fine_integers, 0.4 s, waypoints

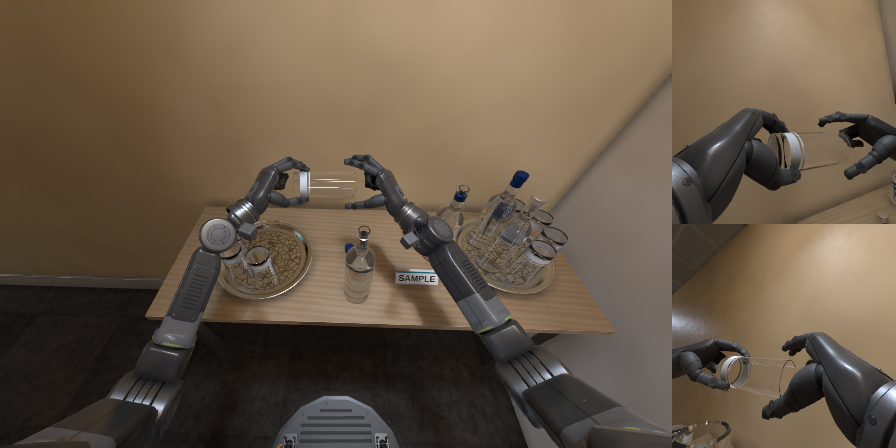R 556 -35 314, 42 88 -24, 51 0 86, 92, tips 15 -7 124, 24 100 126, 7 100 126, -10 40 66, -21 39 59. L 554 78 317, 49 -78 -39, -63 -1 -77, 53, tips 15 -11 124, 24 -79 125, 7 -80 125, -10 -43 56, -22 -42 51. Base. Head 0 47. Camera 76 0 698, 67 0 -74, 0 -100 0
55641,-3509,31387,-10995,-22007,-19191,9188,1529,-684,12436,2403,9999,12559,670,10010,12552,-1000,4005,6578,-2108,3946,5907,55376,7834,31735,14058,-22079,17289,5304,1515,-1125,12448,2364,-7899,12528,658,-7959,12535,-1025,-4273,5622,-2180,-4153,5074,0,0,0,-10,8208

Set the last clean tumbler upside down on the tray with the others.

55768,-6558,30903,-10325,-24040,-18199,9190,1539,-693,12473,2409,10005,12557,673,9989,12553,-1010,4021,6541,-2145,3946,5841,54867,9602,31082,12561,-23922,16956,3849,2100,-6032,10748,2102,-5375,11930,588,-5418,11719,-1060,-4222,5589,-2141,-4152,5065,4,-23,-1,1,8204
